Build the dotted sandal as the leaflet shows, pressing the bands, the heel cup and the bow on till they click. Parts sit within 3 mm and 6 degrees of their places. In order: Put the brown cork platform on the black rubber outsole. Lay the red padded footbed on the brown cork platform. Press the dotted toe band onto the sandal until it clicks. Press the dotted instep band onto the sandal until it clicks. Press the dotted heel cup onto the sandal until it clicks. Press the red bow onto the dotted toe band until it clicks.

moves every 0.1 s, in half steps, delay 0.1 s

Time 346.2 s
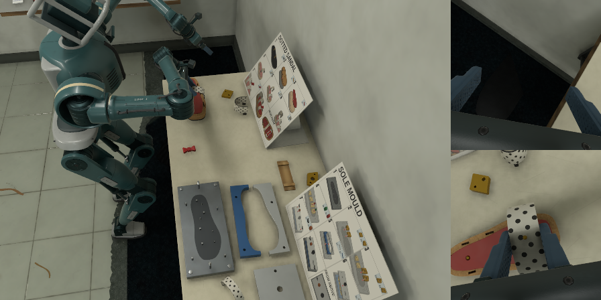C553 R475781540553585504508500400035e468725467 L482787625548581533556501417110e397717647

R497550507502494499500
R498538501
R499524498
R500512500
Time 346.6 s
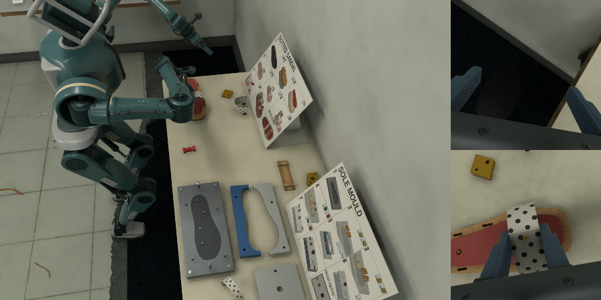C553 R475791543553585508515500401035e468730468 L482787625548581533556501417110e397717647

hold
hold
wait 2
R499504498
R499508498
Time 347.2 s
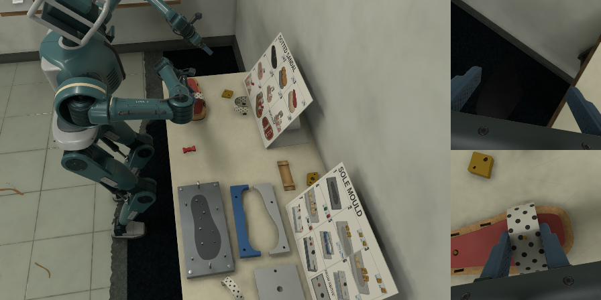C553 R475792543553585508515500401035e468731468 L482787625548581533556501417110e397717647

R500512500
R500512500
R498510501
R500510500
